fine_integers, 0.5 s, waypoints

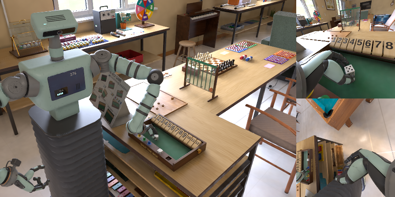R 420 -294 261, -33 91 -27, 53 -6 -85, 28, tips 13 11 104, 13 67 105, 5 37 62. L 331 376 32, 45 40 -79, 69 -72 3, 36, tips 13 -15 104, 20 -63 105, 5 -63 105. Base. Camera 1163 -469 973, -63 59 -50, 68 73 1
42007,-29428,26104,-16794,-7536,-1008,2839,1270,1105,10436,1266,6731,10520,527,3676,6244,33107,37608,3179,-25819,-10599,-8914,3565,1274,-1516,10425,2011,-6334,10516,545,-6349,10541,0,0,0

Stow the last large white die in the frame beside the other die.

41985,-29362,26129,-16805,-7538,-1004,2855,1287,1118,10437,1265,6713,10518,529,3677,6254,33406,37844,3526,-28897,-11697,-939,3613,1286,-1515,10426,2009,-6252,10515,541,-6316,10544,3,-6,-2
